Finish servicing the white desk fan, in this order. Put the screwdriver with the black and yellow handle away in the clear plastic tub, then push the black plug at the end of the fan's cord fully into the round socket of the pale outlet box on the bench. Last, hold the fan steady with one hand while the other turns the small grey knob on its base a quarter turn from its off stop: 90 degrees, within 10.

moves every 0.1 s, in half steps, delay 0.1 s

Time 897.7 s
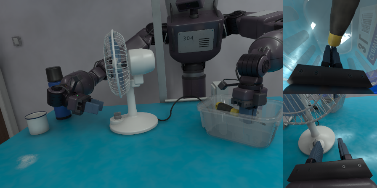C515 R454566443593534487490488401044e450538525 L579580408491600496592510537005e646514467

L500534500
L500524500
L499516502500500500521
L499508502
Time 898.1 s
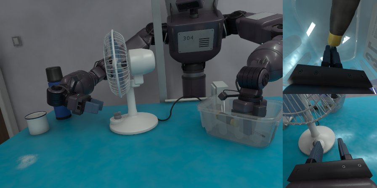C515 R453566443593534487490488401044e450538525 L579588408491600496592510537005e644518467

hold
hold
hold
hold
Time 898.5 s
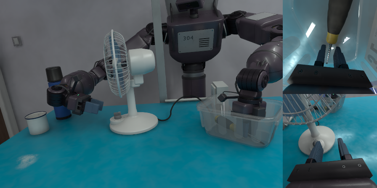C515 R453566443593534487490488401044e450538525 L579589408491600496592510537026e644519468

hold
hold
L500474500
L500446500
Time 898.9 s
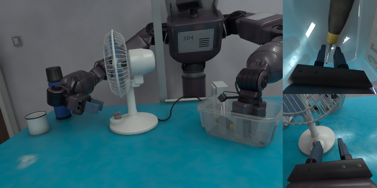C515 R454566443593534487490488401044e450538525 L579589408491600496592510537026e644519468

L501416498
L502404501
L500398507501504498500
L501404520501512498530e522440496
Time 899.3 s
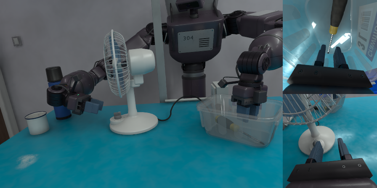C515 R453565443593534487490488401044e450538525 L579573408491599496592510537026e648510466

L503428537502522497500e530452499
L505456552502532494500
L504478560502536494500
L504482560503536495500
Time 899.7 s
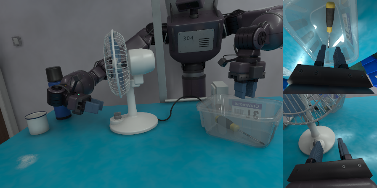C515 R454566443593534487490488401044e450538525 L580558416493600498597507522030e654501466

L504486560503536495500
L504492560503538495500
L504496560503538495500
L503498561503536495500
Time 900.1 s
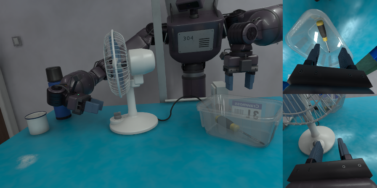C515 R453565443593534487490488401044e450538525 L580555427496600501600504499056e660498467

L502500563503536495500
L501506564503536495500
L501514564505536496500
L499518563506536495500
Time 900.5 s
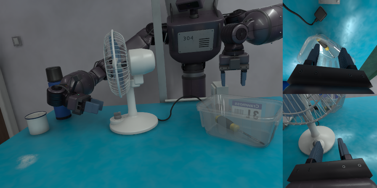C515 R453566443593534487490488401044e450538525 L581555442501600503595500468056e663497468

L496522558506536495500e494502498
L491524550505536496500
L487526540505536496500
L484530530505536496500
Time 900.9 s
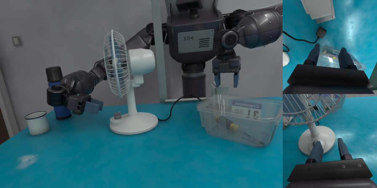C515 R454566443593534487490488401044e450538525 L580559455505600506583499444056e663498468

L479536522505536496500
L480540515504536498500
L485544511504528498500
L493544510503518500500
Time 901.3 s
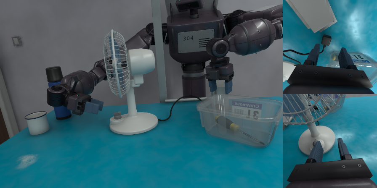C515 R454566443593534487490488401044e450538525 L577567460510599507564499423056e657503467

L497530505
L499510502500502500500
hold
hold
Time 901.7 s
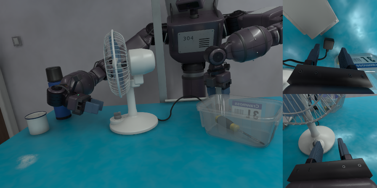C515 R454566443593534487490488401044e450538525 L575573461511599508558500418056e655506467

L500522503499500502494
L503544507
L504552508
L505544503
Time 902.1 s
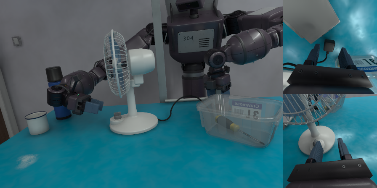C515 R454566443593534487490488401044e450538525 L576578462510599507557500418054e655509467

L503534502
L502524501
L500514500
hold
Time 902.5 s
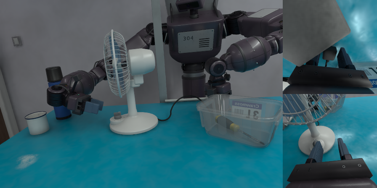C515 R454566443593534487490488401044e450538525 L576585463510599507557500418050e655513468

hold
L502498501499500502460
L500500500500500500460
L500500500500500500460
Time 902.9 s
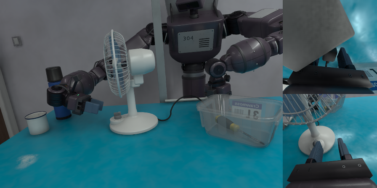C515 R453566443593534487490488401044e450538525 L576586463510599507557500418050e655514468

L500500500500500500460
L500500500500500500464
hold
hold
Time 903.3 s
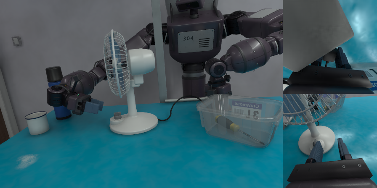C515 R454566443593534487490488401044e450538525 L576586463510599507557500418035e655514468

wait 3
L503478500
L510460497
L536458484503506495500
L563472473507514490500
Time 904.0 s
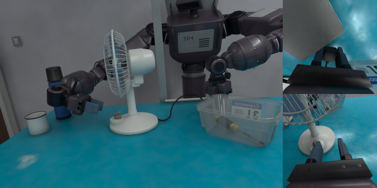C515 R454566443593534487490488401044e450538525 L577582463510599507557500418035e656511467

L574490469509518487500
L568506473509518484500
L546522484505512489500
L525532493
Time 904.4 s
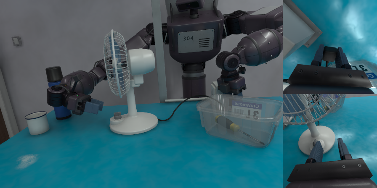C515 R453566443593534487490488401044e450538525 L591579457520597511547500412035e663507469

R500500500 L510530497
L501518498e497502500
L500510500
L500506500500500500519
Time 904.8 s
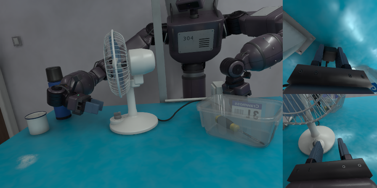C515 R453566443593534487490488401044e450538525 L595585456522597511545500411035e664509469

L500506500
hold
hold
hold
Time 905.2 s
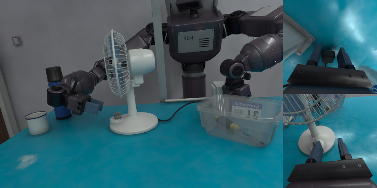C515 R453566443593534487490488401044e450538525 L595586456522597511545500411054e664509469

hold
L500500500499500502500
L498498499494500513500
L495496497488500524500
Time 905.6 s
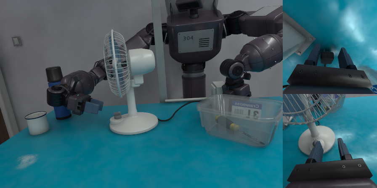C515 R453566443593534487490488401044e450538525 L595586456521597511545500411054e664509469

L492496497485500528500
R500500500 L491498496484500533500
L489496495483500534500
L491494496483500534500
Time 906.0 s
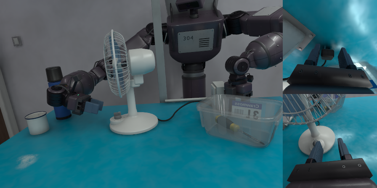C515 R453566443593534487490488401044e450538525 L593585455501600501546500411054e673510472

L491492496482500532500
L492496497486500527500
L495498497493500517500
hold
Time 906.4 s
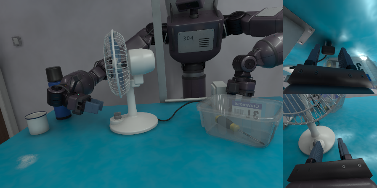C515 R453566443593534487490488401044e450538525 L591584454478597489546500411054e682511477

L500500500499500502500
hold
hold
L486504495499498504496
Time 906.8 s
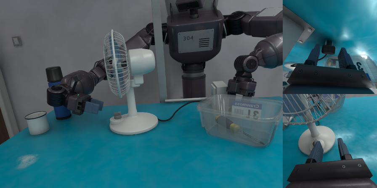C515 R454566443593534487490488401044e450538525 L591584454475596488545500411054e683512478

L474508491496496509500
L474510491495494511500
L480506493496496509500
hold
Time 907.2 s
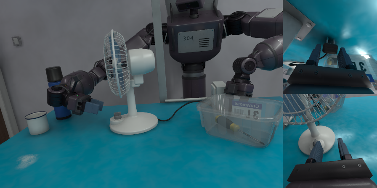C515 R454566443593534487490488401044e450538525 L587585453470594485548501412050e682514478

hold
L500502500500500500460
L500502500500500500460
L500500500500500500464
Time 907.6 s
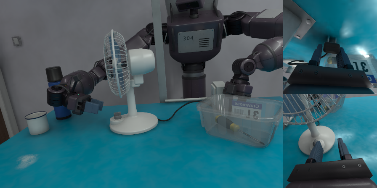C515 R453566443593534487490488401044e450538525 L585585452468593484548501412036e681515478

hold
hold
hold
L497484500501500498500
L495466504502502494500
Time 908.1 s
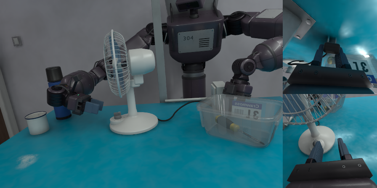C515 R454566443593534487490488401044e450538525 L585585452468594484548501412035e681515478

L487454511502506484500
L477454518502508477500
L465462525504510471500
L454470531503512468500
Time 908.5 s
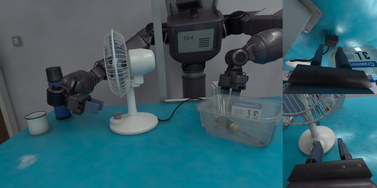C515 R453565443593534487490488401044e450538525 L583577454477596486545497411036e676510474

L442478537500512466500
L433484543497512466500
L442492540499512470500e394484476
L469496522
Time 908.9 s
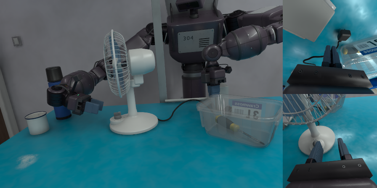C515 R454566443593534487490488401044e450538525 L569572464503599487534486407000e656506467

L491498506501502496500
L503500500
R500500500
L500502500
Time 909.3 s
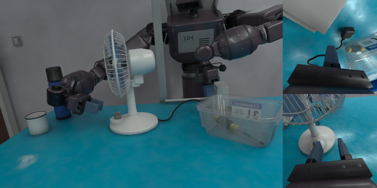C515 R453566443593534487490488401044e450538525 L567571465508599487531485406000e648504465

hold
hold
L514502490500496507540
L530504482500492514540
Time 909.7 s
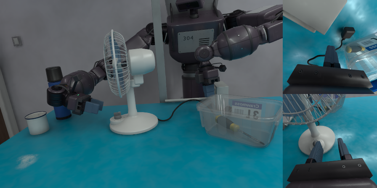C515 R453566443593534487490488401044e450538525 L567572465507599487531485406000e648504465

L547504472499488522540
L550506467500488527540
L548506468500492532540
L540508472497496532540
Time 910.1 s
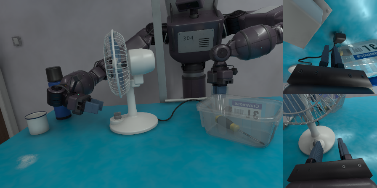C515 R453566443593534487490488401044e450538525 L577573459491599487541492409018e663506469

L527508475494500533529
L516510482495504531500
L508518486494506525500
L501522488496504517500
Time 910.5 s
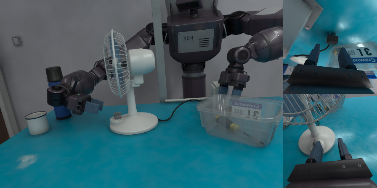C515 R454566443593534487490488401044e450538525 L582575454468593484541499409054e679509475

L499516494499502509500
hold
hold
hold
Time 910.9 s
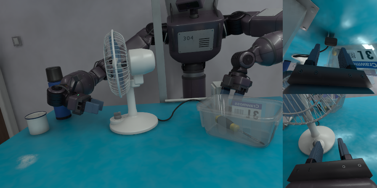C515 R454565443593534487490488401044e450538525 L582577453462591484540500408054e682512477

L492516497499496502496
L486530492499494502500
L484534491499496502500
L487528491
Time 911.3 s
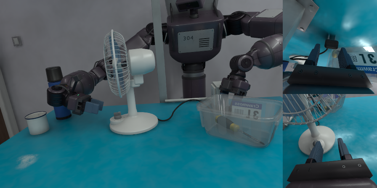C515 R454566443593534487490488401044e450538525 L580581452462591482542500409054e680514477

L491522496
L494516498
L496508499
hold
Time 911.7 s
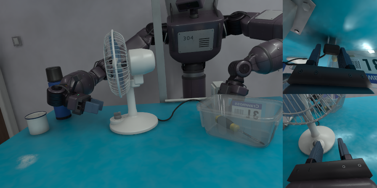C515 R453566443593534487490488401044e450538525 L578586451462591482543500410050e678518476

hold
L500500500500500500460
L500502500500500500460
L500500500500500500460
hold
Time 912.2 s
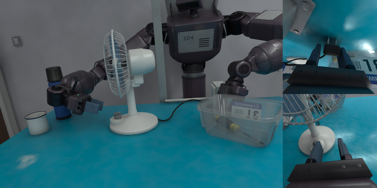C515 R454566443593534487490488401044e450538525 L578586451462591482543500410049e677518476

L500500500500500500460
L500500500500500500490
L500500500500500500490
L500500500500500500490
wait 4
L502482501501500498500
L504464505503498495500
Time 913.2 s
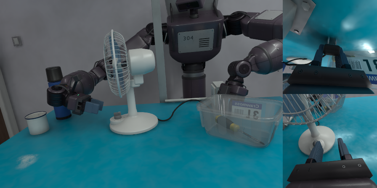C515 R454566443593534487490488401044e450538525 L578586451462591482543500410035e677518476

L504454512506496487500
L502458521511496478500
L495472528512496472500
L483484534513498468500
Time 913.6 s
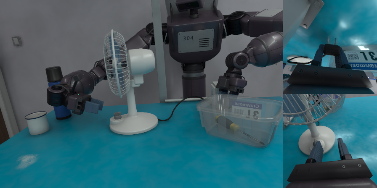C515 R454565443593534487490488401044e450538525 L579577453471594485545500411035e676512474

L466490542508504464500
L449490545503510465500
L438490546500516466500e386482471
L436492545499518467500e383482478
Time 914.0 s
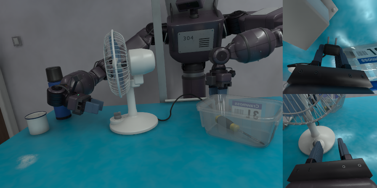C515 R454566443593534487490488401044e450538525 L572575462495599491542494409035e659509468

L446496545500520468500
L460502545504520471500
L474504543505520472500
L486506541506522470500
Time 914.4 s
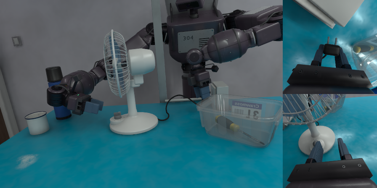C515 R454566443593534487490488401044e450538525 L561574472517598490526486404035e636506465

L492508539508522469500
L498510538509520470500
L503510537511520471500e445496508
L506512536511520471500e440480509
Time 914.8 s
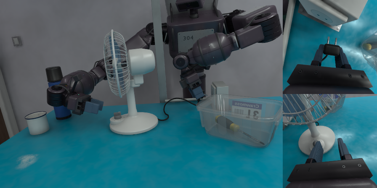C515 R454566443593534487490488401044e450538525 L559576481537592491507488401035e623506466

L509512536509520470500e441486510
L510512534511518471500e445488512
L515514528510514475500e455484512
L518512520506512482500e471490509
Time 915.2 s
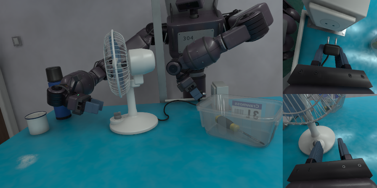C515 R454566443593534487490488401044e450538525 L561579488555583491490495401035e610503468

L515508510e489500505
Le498502499
hold
L499500502501500498500
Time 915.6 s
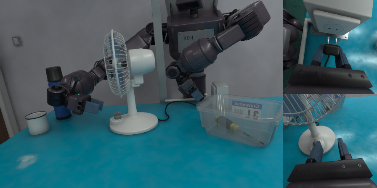C515 R454566443593534487490488401044e450538525 L564581491561578489485498401035e607502470

hold
L500500500
L507502500
L514502500500500497500
